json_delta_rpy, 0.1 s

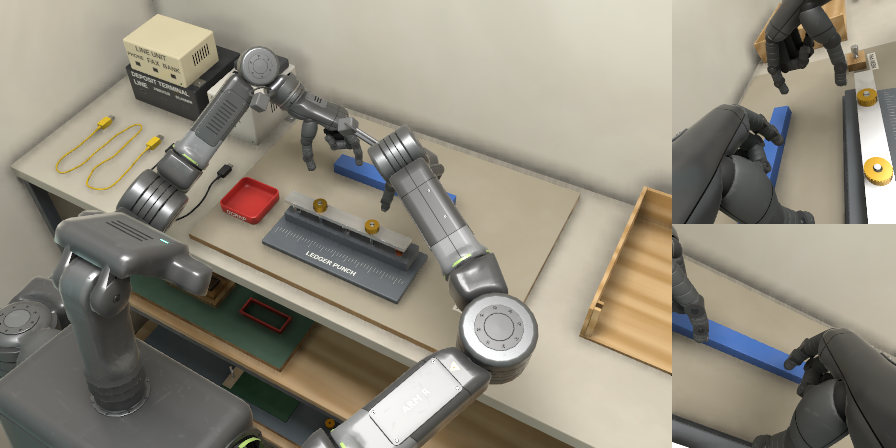R 639 -57 995, 1 23 -97, 100 -5 -1, 51, tips 15 2 124, 15 91 126, 6 44 74, -10 40 66, -21 39 60. L 645 84 993, -15 -25 -96, -47 87 -15, 51, tips 15 -2 124, 15 -91 126, 6 -43 74, -10 -40 66, -21 -39 60. Base. Camera -140 -474 1876, 55 40 -74, 53 -84 -6

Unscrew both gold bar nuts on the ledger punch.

{"right": {"position": {"x": -12.2, "y": 3.1, "z": 1.0}, "rotation": {"roll": -3.3, "pitch": -0.1, "yaw": -0.2}, "grip": 0.52}, "left": {"position": {"x": -9.2, "y": -3.4, "z": 2.4}, "rotation": {"roll": 2.7, "pitch": -2.4, "yaw": -5.5}}}
